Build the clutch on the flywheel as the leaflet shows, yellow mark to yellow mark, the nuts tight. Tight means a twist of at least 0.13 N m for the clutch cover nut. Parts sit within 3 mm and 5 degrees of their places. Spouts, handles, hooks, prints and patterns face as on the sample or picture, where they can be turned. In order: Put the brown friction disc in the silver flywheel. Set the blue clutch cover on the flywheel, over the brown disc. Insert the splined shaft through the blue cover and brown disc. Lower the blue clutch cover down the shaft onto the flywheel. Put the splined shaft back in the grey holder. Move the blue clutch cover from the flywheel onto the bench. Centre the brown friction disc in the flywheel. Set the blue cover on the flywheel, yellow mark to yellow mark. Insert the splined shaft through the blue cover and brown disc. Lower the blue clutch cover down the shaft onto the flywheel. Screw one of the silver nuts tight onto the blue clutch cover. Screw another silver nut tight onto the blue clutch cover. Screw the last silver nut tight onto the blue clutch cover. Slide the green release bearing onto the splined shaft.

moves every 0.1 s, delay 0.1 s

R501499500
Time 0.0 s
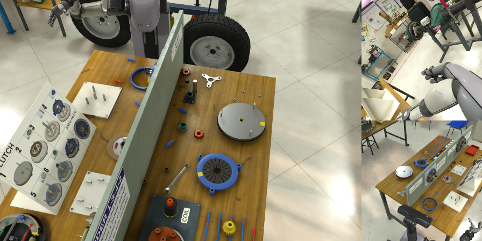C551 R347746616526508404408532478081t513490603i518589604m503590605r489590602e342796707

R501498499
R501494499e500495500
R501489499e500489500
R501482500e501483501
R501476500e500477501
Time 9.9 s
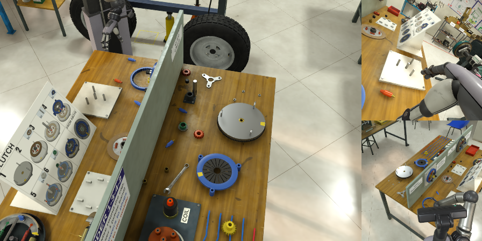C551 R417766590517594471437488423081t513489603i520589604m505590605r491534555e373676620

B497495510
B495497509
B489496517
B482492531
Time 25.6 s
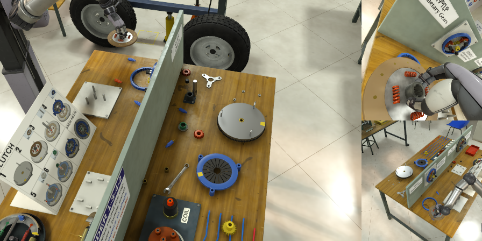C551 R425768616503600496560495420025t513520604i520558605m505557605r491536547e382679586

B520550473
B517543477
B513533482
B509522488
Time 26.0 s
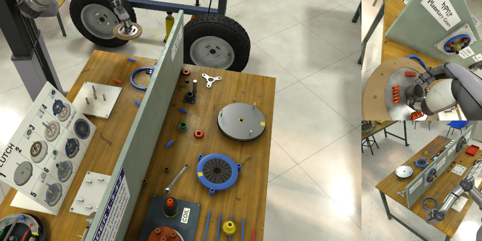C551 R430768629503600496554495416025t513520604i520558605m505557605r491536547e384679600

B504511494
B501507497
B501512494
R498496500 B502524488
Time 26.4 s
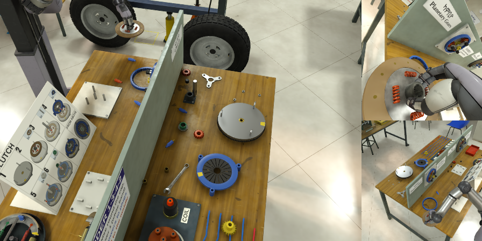C551 R431768630503600496552495415025t513520604i520558605m505557605r491536547e384679603

B504537481
B505548476
B506556472
B507562470
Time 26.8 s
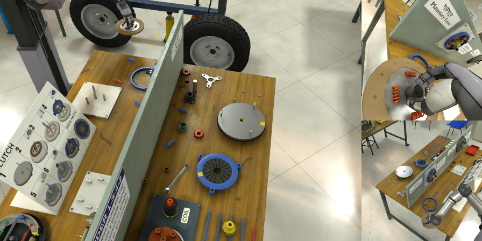C551 R431768640503600496547495412025t513520604i520558605m505557605r491536547e383679617

B508566467
B508568466
B508567466
B508564468
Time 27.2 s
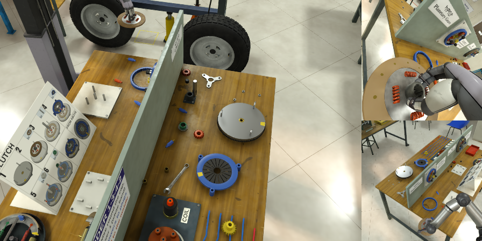C551 R432768658502600495538495408025t513520604i520558605m505557605r491536547e382679638

B507559470
B506553473
B505544478
B503533483
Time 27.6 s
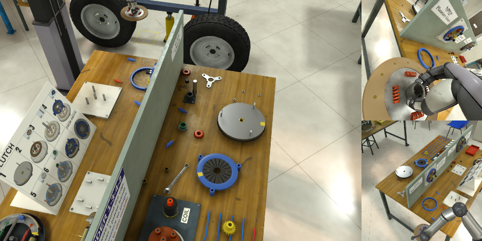C551 R435768670502600495531495405025t513520604i520558605m505557605r491536547e383679655

B502521489
B501510495
B504502499
B511499500
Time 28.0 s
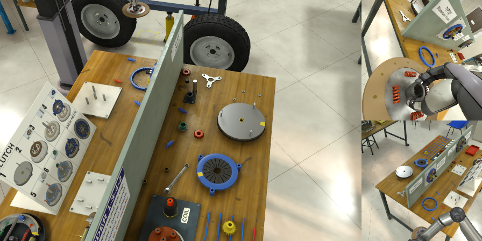C551 R436768674502600495528495404025t513520604i520558605m505557605r491536547e384679659

B520499500
B529500500
B537500500
B545501500
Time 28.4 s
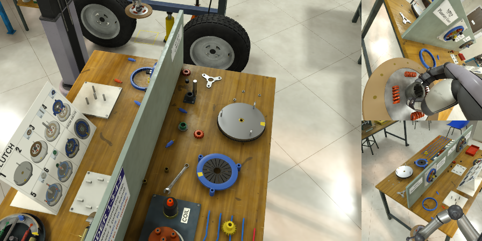C551 R444768671502600495528495404025t513520604i520558605m505557605r491536547e394679656

B552501500
B558500500
B563500500
B567500500
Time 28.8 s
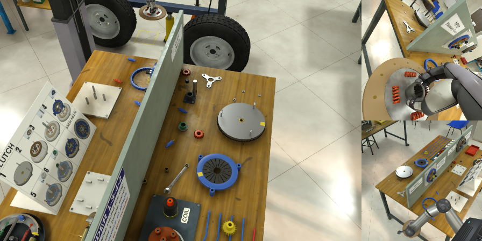C551 R469768665502600495528495404025t513520604i520558605m505557605r491536547e417679650

B570500500
B572500500
B573500500
B573500500
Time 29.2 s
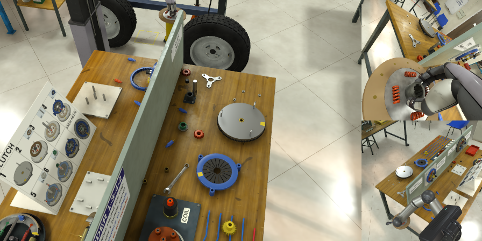C551 R498768658502600495528495404025t513520604i520558605m505557605r491536547e446679643

B572500500
B570500499
B567500499
B562500500
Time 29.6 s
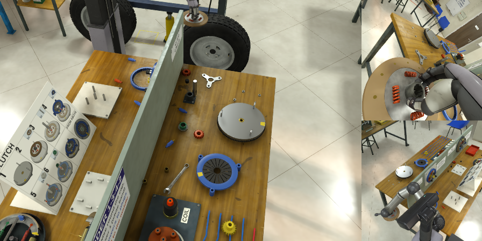C551 R524768652501600495528495404025t513520604i520558605m505557605r491536547e475679636

B556500500
B550500500
B543500500
B535500500
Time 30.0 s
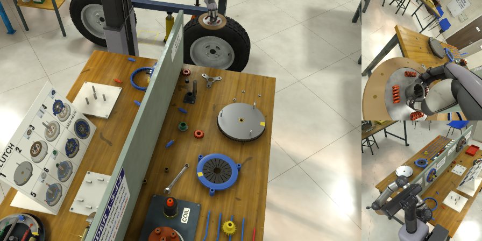C551 R546768646501600495528495404025t513520604i520558605m505557605r491536547e496678631

B527500500
B518500500
B509500500
B505501497
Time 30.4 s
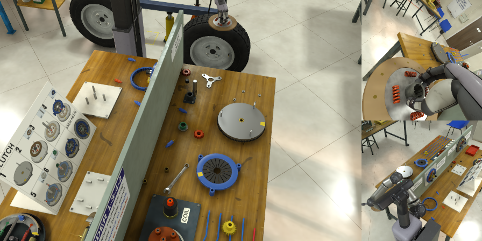C551 R556768644501600495528495404025t513520604i520558605m505557605r491536547e504678629

B510503491
B521505482
B533508472
B543510463
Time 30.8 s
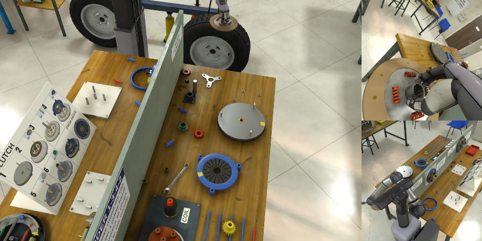C551 R559767640502600495525495403025t513520604i520558605m505557605r491536547e509679626

B551512456
B558514451
B563515446
B566515442
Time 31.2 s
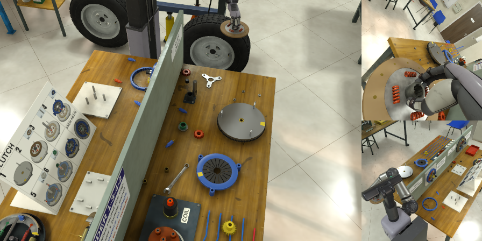C551 R576768622501600495510495401025t513520604i520558605m505557605r491536547e522679617

B568515440
B568515441
B566515443
B562514446
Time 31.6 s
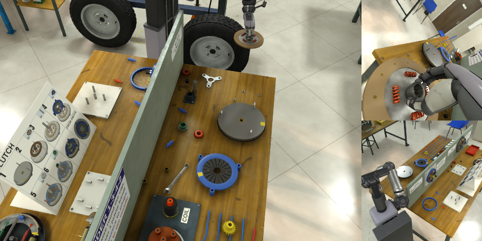C551 R591768599500600495493495400025t513520604i520558605m505557605r491536547e537679604

B557513451
B550511457
B541510464
B530508473
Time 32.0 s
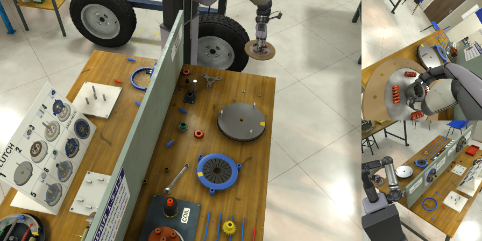C551 R599768582499600495481495402025t513520604i520558605m505557605r491536547e546678592

B520506482
B510503491
B505503494
B508508490
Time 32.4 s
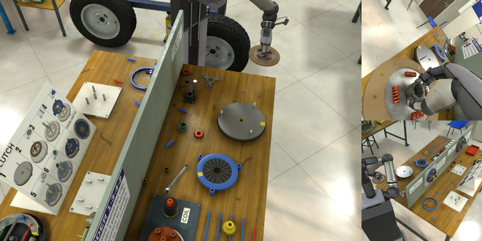C551 R600768575499600495476495403025t513520604i520558605m505557605r491536547e548678589

B517517480
B526525470
B533532462
B539537455
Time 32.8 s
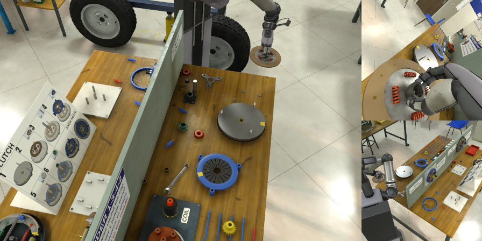C551 R604768571499600495470495405025t513520604i520558605m505557605r491536547e555679587

B544542449
B548545445
B551546442
B552547441
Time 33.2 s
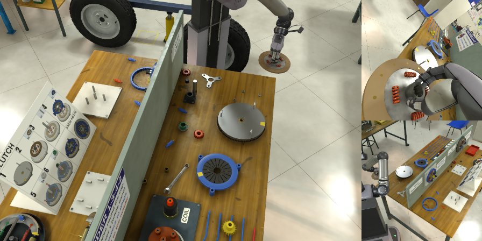C551 R613768560498600495456495410025t513520604i520558605m505557605r491536547e567679583

B551547441
B549545443
B546542447
B541539452
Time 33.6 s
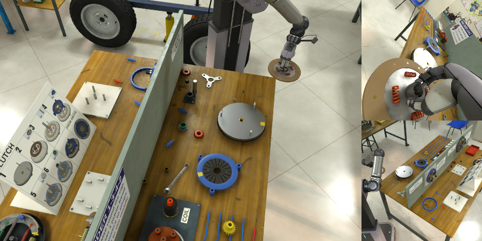C551 R622768546497600496442495419025t513520604i520558605m505557605r491536547e579679577

B535534458
B529528466
B522521475
B514513484
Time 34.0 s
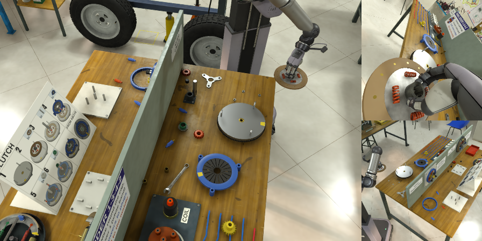C551 R626768536497600496433495426025t513520604i520558605m505557605r491536547e586679572

hold
hold
hold
hold
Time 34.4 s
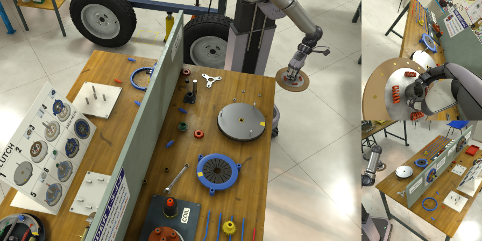C551 R626768534497600496431495427025t513520604i520558605m505557605r491536547e587678572

hold
hold
hold
hold
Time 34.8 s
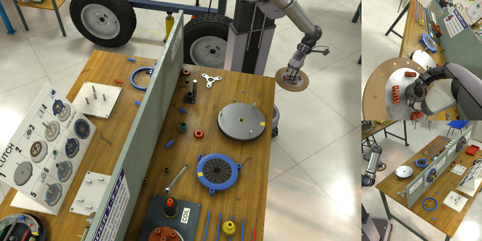C551 R626768534497600496431495427025t513520604i520558605m505557605r491536547e587679572

R485497485500502500500
R469498467499505500500
R454499453499507500500
R446500451499507499500
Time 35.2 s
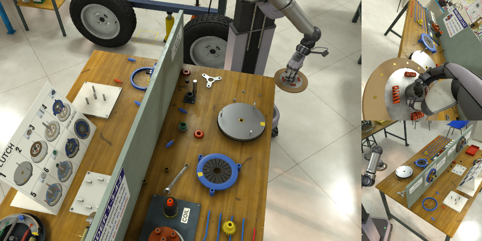C551 R621768528497600496429495429025t513520604i520558605m505557605r491536547e582680570

R442501454499507499500
R440502458499508499500
R438504461499508500500
R437505463499508500500
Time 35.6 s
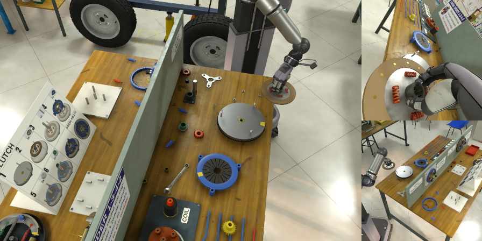C551 R602770513498600496424496436025t513520604i520558605m505557605r491536547e572684569

R435508467499507500500
R434511471498507500500
R433515475498508500500
R437518479498507500500
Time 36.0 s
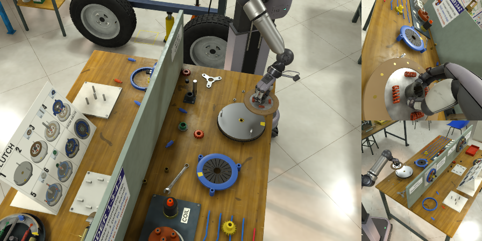C551 R582774502497600496419495442025t513520604i520558605m505557605r491536547e563689568

R454513487499505500500
R475506494
hold
hold
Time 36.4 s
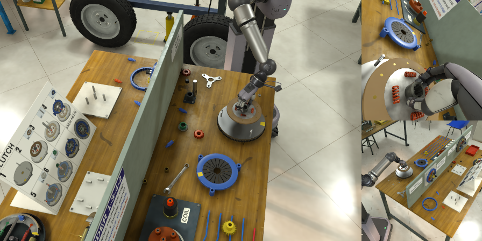C551 R567780497498600495416495447025t513520604i520558605m505557605r491536547e559693567

hold
hold
hold
hold
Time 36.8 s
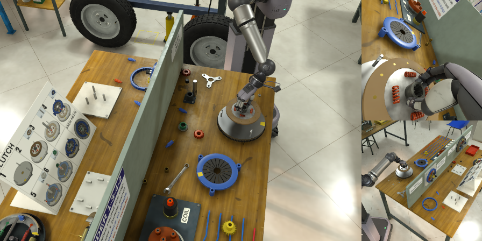C551 R567780497497600495416495447025t513520604i520558605m505557605r491536547e559693567

R501494502
hold
R501494502
hold
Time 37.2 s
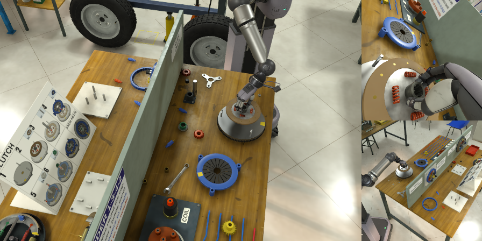C551 R567779497497600495416495447025t513520604i520558605m505557605r491536547e559693567

hold
R502495502498501499500
R502497502497501498500
R502508502497501498500
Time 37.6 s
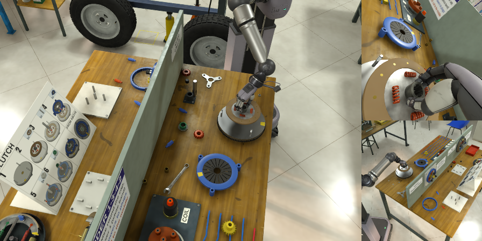C551 R567779497498600494415495447025t513520604i520558605m505557605r491536547e558693568

R502521502
R501533502
R501536502
R501526502
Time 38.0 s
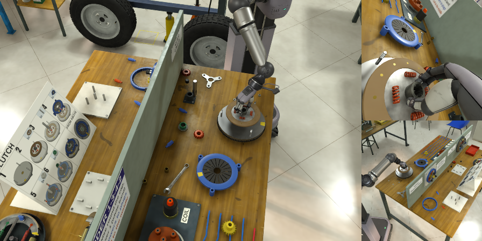C551 R568787497499600492415495448025t513520604i520558605m505557605r491536547e560698565

hold
hold
hold
hold
